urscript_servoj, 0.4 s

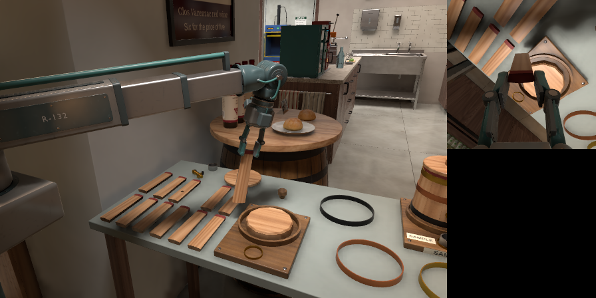R joints 40 94 128 128 5 -108 -83, 571 -406 222, -13 22 -97, 69 -68 -25, 35. Torso joints 702. Base. Camera -225 -718 557, 84 42 -36, 44 -90 -2
servoj([0.6916, 1.6407, 0.128, 0.128, 0.0925, -1.8831, -1.4540])
rq_move(162)
set_torso([0.702])
set_base([0.000, 0.000, 0.0000])

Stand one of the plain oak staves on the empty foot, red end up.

servoj([0.9010, 1.6351, 0.157, 0.157, 0.1837, -1.8893, -2.2067])
rq_move(186)
